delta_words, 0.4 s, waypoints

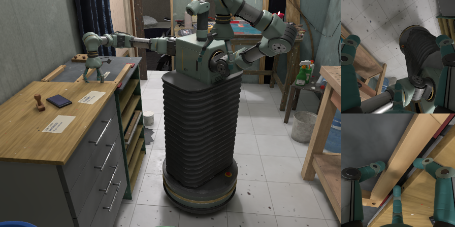R -454 652 1491, -2 99 -12, -12 -13 -99, 64, tips 0 -36 147, 38 19 147, -37 19 147. L 195 388 1088, 0 100 0, -99 0 15, 142, tips 0 82 147, 71 -41 147, -71 -41 147. Base. Camera 1599, -1 51 86, 100 2 0

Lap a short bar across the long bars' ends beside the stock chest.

R right 1 up 34 near 1 tipaway 0 open 58t500473500i523516498m476517497 L right 1 near 1 B500500500
